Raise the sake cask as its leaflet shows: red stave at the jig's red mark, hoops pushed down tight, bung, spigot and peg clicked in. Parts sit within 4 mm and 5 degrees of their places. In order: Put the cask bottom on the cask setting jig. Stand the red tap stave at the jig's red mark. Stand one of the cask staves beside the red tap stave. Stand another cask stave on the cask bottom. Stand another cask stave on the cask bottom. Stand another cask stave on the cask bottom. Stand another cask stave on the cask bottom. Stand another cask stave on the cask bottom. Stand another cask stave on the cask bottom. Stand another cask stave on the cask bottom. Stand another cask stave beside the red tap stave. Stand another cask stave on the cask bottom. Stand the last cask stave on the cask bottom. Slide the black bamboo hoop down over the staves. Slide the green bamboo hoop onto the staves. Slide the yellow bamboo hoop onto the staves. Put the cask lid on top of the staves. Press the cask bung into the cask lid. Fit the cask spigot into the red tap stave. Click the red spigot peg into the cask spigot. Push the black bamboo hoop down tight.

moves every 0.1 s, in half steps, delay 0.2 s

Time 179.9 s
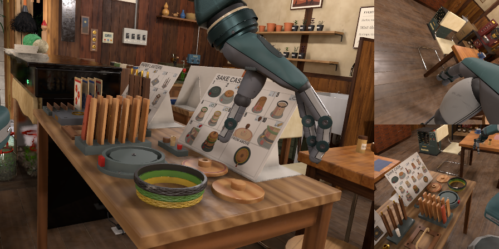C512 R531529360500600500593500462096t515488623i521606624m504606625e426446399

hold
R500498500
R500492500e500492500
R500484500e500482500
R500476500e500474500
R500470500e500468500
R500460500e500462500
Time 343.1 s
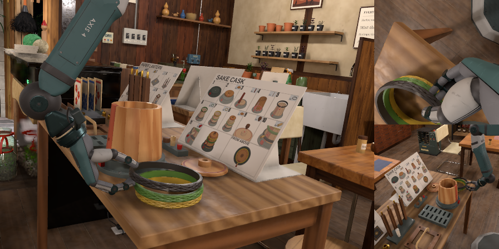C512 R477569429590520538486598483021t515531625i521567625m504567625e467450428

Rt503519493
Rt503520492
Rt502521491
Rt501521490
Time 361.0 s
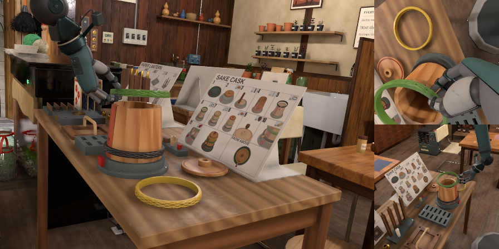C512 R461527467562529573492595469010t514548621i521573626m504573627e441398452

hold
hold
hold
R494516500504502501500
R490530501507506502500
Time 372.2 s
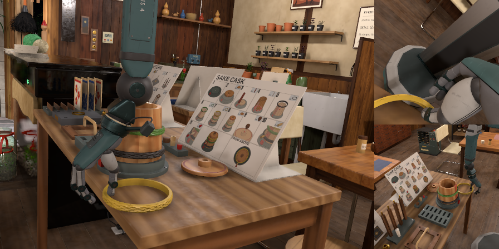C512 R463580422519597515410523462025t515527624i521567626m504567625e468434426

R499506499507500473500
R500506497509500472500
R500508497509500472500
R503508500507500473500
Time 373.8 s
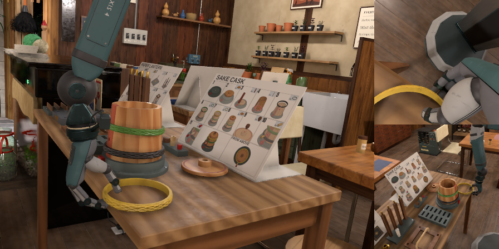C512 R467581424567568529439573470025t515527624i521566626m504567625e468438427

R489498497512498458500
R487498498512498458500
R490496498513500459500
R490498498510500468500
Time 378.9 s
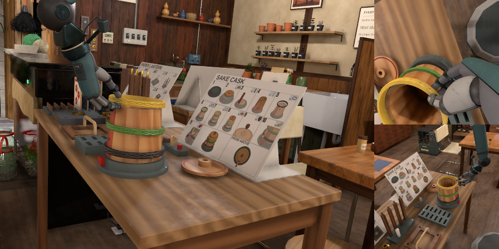C512 R461532468557535574492592462009t518551621i521577627m504574627e442401453

R499522499504502496500t496498498
R499512499503500497500i500494499
Rt499509495
Rt501516492
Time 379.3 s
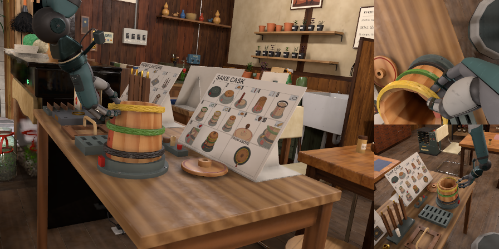C512 R460537468559531575494594466012t515545622i521572626m504571626e445409456

hold
Rt497494502i500508500m500508500
Rt496488504i500511500m500509500
Rt495483505i499512500m500509500
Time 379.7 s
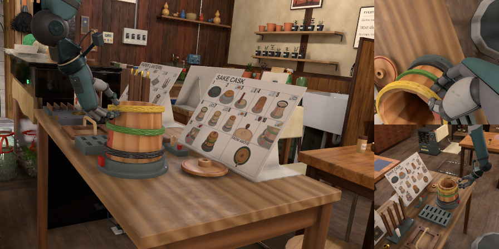C512 R460538468559530575495594466011t515546620i521572626m504571626e445410456

Rt498493502i500510500m500510500
Rt501504499i500503500m500505500
Rt502510498i500499500
Rt502509498i500497500m500499500
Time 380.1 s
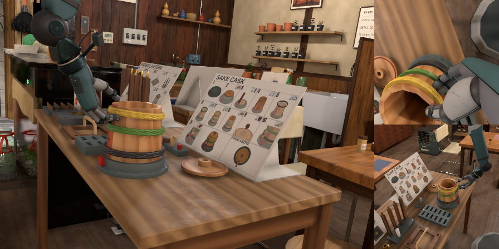C512 R460538468559530575495594466036t510533625i520585626m504582626e445410456

Ri500497500
Rt501503499i501496499
Ri501496499
Ri501496499
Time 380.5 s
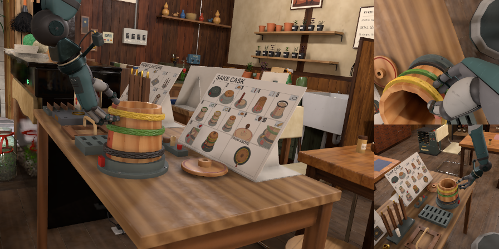C512 R460538468559530575495594466027t512543622i521585626m504584626e445410456

Ri500497500
hold
R499500499i499500501
R494500494i498500501
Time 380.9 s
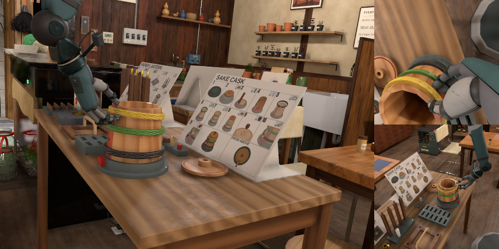C512 R460538468559530575495594466024t513544622i522582626m504584626e445410456

R492498489i498500501
R486496483500502500500t500501499i499501500
R482494479t501504499i501502499m500500499
R482492479t501505499
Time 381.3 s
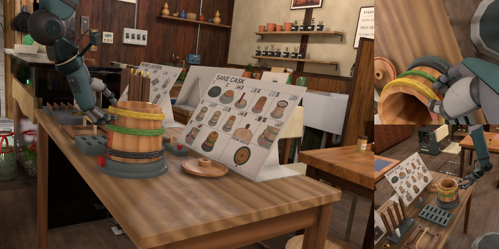C512 R459538466559530575495594466024t513544622i520582627m504584626e446410456

R485490481500502500500t501505499
R492494489
R499498496t500502499
hold
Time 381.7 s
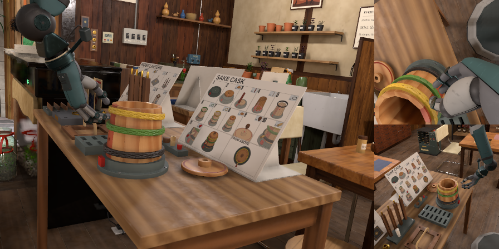C512 R455536462560531574494594466020t514549620i521584626m504584625e446410456

hold
R501488501496504507500t500501500
R506476503493508515500
R510462504488512525500
R517456509483514531500
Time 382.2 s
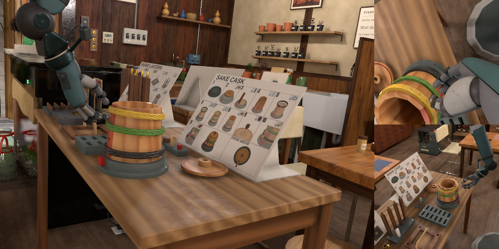C512 R456535462560532573492593465018t514551620i521584626m504584625e445408455

R532468519477512534500
R546488528475508532500
R545502532480502525500
R533510529487500515500
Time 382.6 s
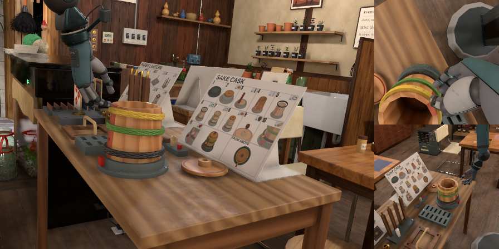C512 R459528463557553563469585456018t514552620i521584626m504584625e437388447

R517512517
R506512506
R500512500
R501512499
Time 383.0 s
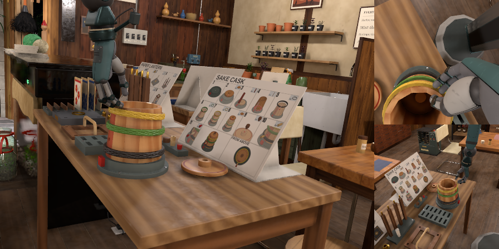C512 R466530469551566556459575449018t514552620i521584626m504584625e436387446

hold
R499500499
R494490491
R489482483
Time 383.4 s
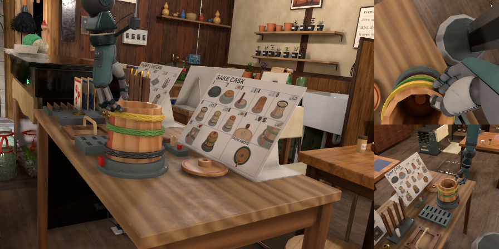C512 R466532469551566556459575449018t514552620i521584626m504584625e438389447

R485482479500502500500
R483486477
R490494484500502500500
R497498494
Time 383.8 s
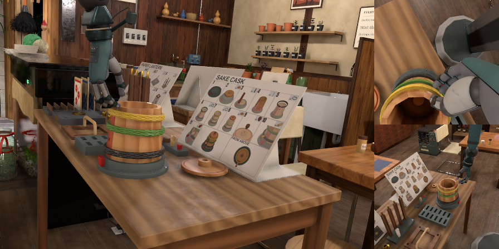C512 R464529465551566555458575449018t514552620i521584626m504584625e436385445

hold
hold
R507484499499496499500t500483504i500492500m500492500
R518470499499488496500t501460505i500501500m500501500
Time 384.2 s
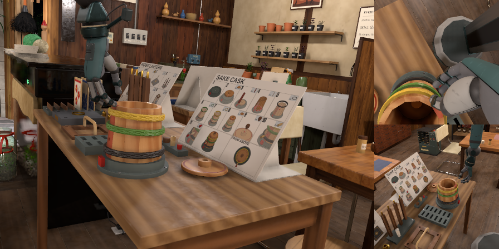C512 R463529464552566555458575449018t514552620i521584626m504584625e436385444

R541482496496470490500t501460504i500502500m500502500
R562504495492454486500
R576524498490442481500
R582534504488438479500
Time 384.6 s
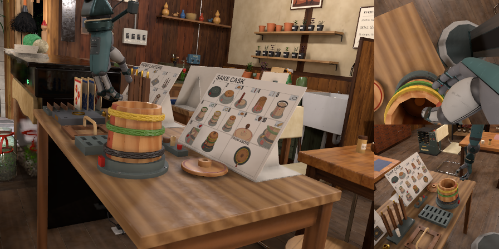C512 R467525464547565560467576444048t515521625i521583626m504583625e436383441

R581540506486436477500
R578540508485436479500
R573538512485436479500
R570534518483436477500
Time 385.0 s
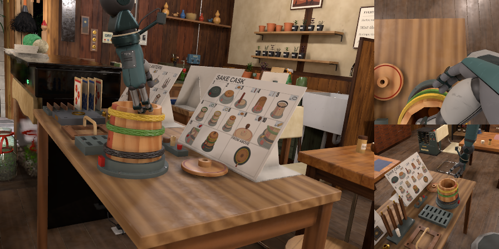C512 R483532465526565571507572431060t515509625i521584626m504584625e446391438

R566530522483438477500
R560528525482438479500
R556526529481438477500
R553524532481438477500
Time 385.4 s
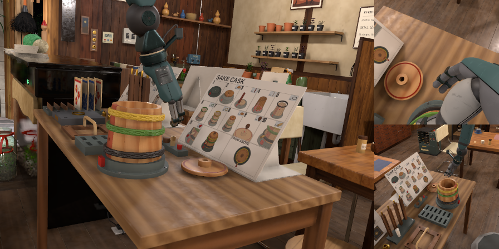C512 R497539469503572569551558437060t515509625i521584626m504584625e454402438

R549524530479438476500
R545524532479438476500
R542522532476440476500
R538524530476440476500
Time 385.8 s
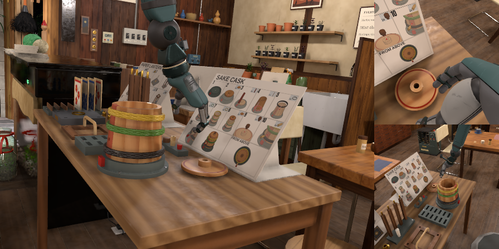C512 R508545475486583554584539462060t515509625i521584626m504584625e458411439

R536528529475440474500
R533532529476442473500
R528536526478446474500
R521542522479454478500
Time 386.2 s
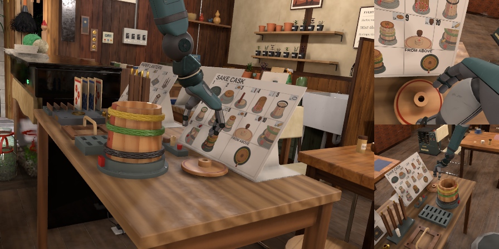C512 R517551481483594530598519499060t515509625i521584626m504584625e460421442

R514542514486468486500
R507536507492484491500
R503520503499494496500
hold
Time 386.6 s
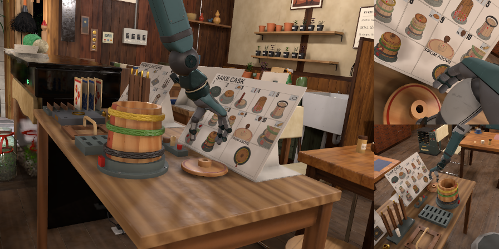C512 R522560485490599511595506531060t515509625i521584626m504584625e461432444

R500500500
R500500500500500500500
R500502500
R500514500
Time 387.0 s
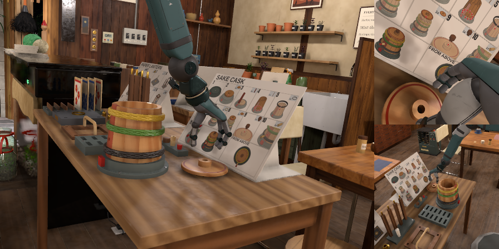C512 R522563485492599510594505533060t515509625i521584626m504584625e461435445

R501528501
R501546501
R501554501
R500548500
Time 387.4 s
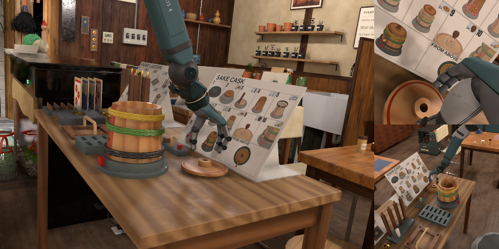C512 R523569486491599510594505534060t515509625i521584626m504584625e461441445

R501534499
R501516499
R499506499
hold
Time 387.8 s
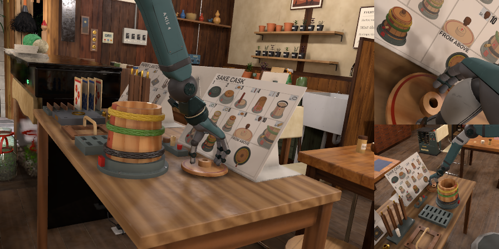C512 R523576486492599510594504534060t515509625i521584626m504583625e461448445

Rm500502501
Rt500506500i500496500m500496501
Rt500505500
Rt500505500i500496500m500496501
Rt500504500i500495500m500495500
